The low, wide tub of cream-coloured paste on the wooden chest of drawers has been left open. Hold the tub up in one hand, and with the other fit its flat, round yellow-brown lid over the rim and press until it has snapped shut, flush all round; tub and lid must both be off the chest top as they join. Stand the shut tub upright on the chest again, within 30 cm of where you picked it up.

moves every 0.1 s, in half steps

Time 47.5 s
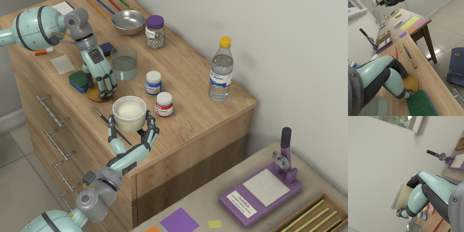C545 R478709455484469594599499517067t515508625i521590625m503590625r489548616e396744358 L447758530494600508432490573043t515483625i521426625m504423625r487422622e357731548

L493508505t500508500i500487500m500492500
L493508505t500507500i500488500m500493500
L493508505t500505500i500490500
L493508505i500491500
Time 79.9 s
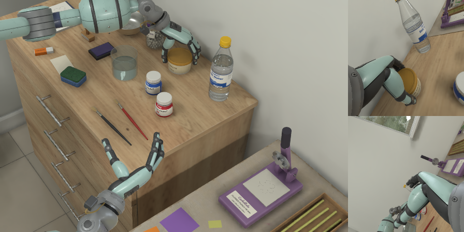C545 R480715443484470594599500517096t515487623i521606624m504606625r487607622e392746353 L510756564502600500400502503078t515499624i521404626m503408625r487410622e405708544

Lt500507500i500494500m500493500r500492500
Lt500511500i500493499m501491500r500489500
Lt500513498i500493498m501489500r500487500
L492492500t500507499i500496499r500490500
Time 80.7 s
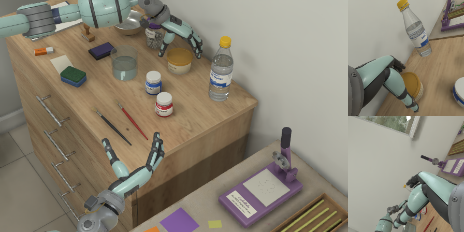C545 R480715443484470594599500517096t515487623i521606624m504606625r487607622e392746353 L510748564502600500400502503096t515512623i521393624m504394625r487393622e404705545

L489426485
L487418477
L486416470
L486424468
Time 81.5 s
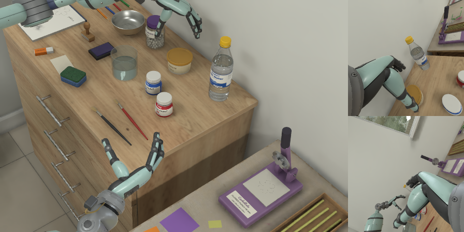C545 R480715443484470594599500517096t515487623i521606624m504606625r487607622e392746353 L508723555502600500400502503096t515513623i521394624m504394625r487393622e402698549

hold
hold
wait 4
L494502501
hold
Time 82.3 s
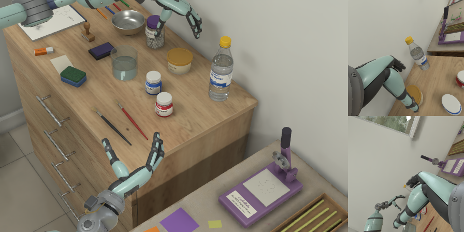C545 R480715443484470594599500517096t515487623i521606624m504606625r487607622e392746353 L507723555502600500400502503096t515513623i521394624m504394625r487393622e402698549

hold
hold
hold
hold
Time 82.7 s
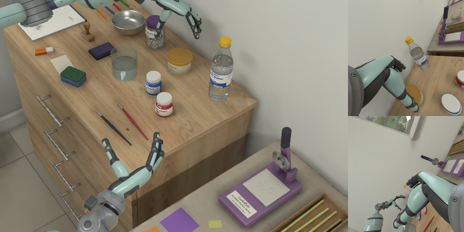C545 R480715443484470594599500517096t515487623i521606624m504606625r487607622e392746353 L507723555502600500400502503096t515513623i521394624m504394625r487393622e402698549

hold
hold
hold
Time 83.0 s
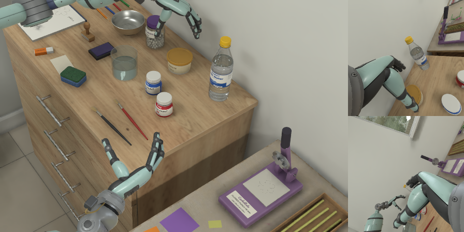C545 R480715443484470594599500517096t515487623i521606624m504606625r487607622e392746353 L507723555502600500400502503096t515513623i521394624m504394625r487393622e402698549

hold
hold
hold
hold
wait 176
done
